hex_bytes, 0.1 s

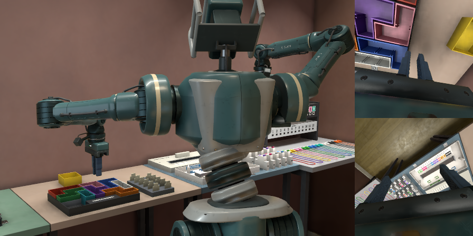R 335 200 1690, 0 100 0, -97 0 -24, 110. L -306 449 1588, 0 100 0, -59 0 81, 16. Base. Camera 516, 0 15 99, 100 0 0

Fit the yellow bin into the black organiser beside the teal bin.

8008008008008008000008829077FD802800825DAB800800800
